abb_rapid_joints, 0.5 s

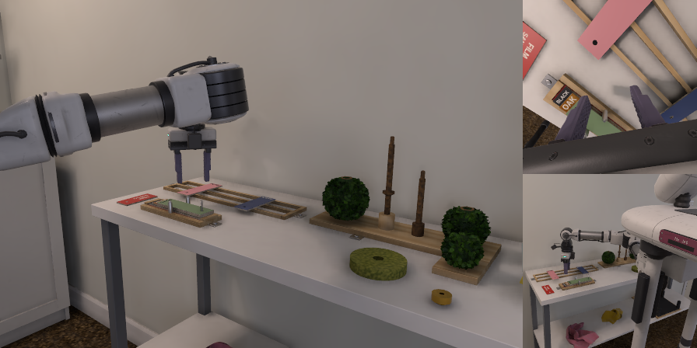R joints 28 99 -91 86 -81 90 3, 788 152 850, -1 0 -100, 82 -57 -1, 56. Torso joints 539. Base. Camera 46 -623 1105, 78 59 -23, 61 -80 0
MoveAbsJ [28.0,98.5,-91.1,86.5,-81.1,89.5,2.9], vmax, fine, tool0;
g_MoveTo 55.9;
Set_torso [538.7];
Set_base [0.0,0.0,0.0];

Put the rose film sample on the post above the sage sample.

MoveAbsJ [20.7,96.5,-90.0,75.6,-83.1,91.9,-59.9], vmax, fine, tool0;
Set_base [-0.1,0.1,0.0];
